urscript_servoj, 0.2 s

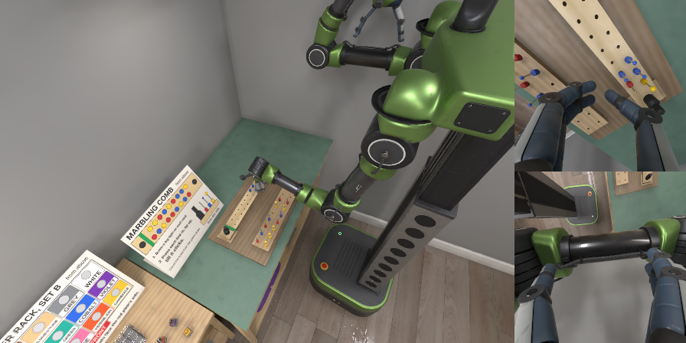R joints 0 78 130 0 112 0, 260 -219 1526, 0 0 -100, 100 0 0, 126, tips 0 -75 146, 12 74 147, -12 74 147. L joints 2 6 97 27 -73 136, 556 189 915, 0 0 -100, 76 -65 0, 12, tips 0 15 145, 12 -14 146, -12 -14 147. Torso joints 726. Base. Camera 77 759 1898, 42 -50 -76, -83 -55 -9
servoj([-0.0063, 1.3693, 2.2669, -0.0037, 1.9489, 0.0041]) # right
rq_move(0) # right
set_thumb([0.000, -0.075, 0.146]) # right
set_index([0.012, 0.074, 0.147]) # right
set_middle([-0.012, 0.074, 0.147]) # right
servoj([0.0318, 0.1058, 1.6930, 0.4708, -1.2740, 2.3777]) # left
rq_move(230) # left
set_thumb([0.000, 0.015, 0.145]) # left
set_index([0.012, -0.014, 0.146]) # left
set_middle([-0.012, -0.014, 0.147]) # left
set_torso([0.726])
set_base([0.000, 0.000, 0.0000])

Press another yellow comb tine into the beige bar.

servoj([-0.0060, 1.3681, 2.2657, -0.0034, 1.9518, 0.0040]) # right
servoj([0.0390, -0.0693, 1.8852, 0.4435, -1.2692, 2.4313]) # left
set_base([0.000, 0.000, 0.0002])
